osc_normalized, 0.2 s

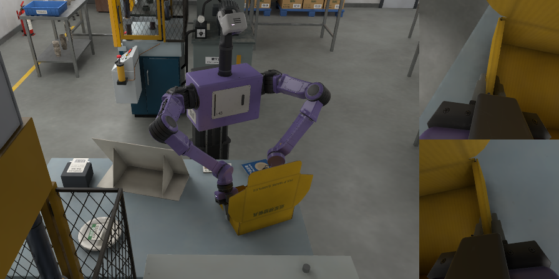R 484 -163 845, 44 -1 -90, -3 -100 0, 14. L 487 94 849, 40 -2 -92, -3 -100 1, 17. Base. Camera 1502 -722 2047, -75 34 -56, 40 92 1

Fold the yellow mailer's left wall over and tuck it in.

[0.000, 0.000, 0.000, 0.000, 0.000, 0.000, 0.74, 0.000, 0.000, 0.000, -0.007, 0.000, 0.002, 0.76, 0.000, 0.000, 0.000]
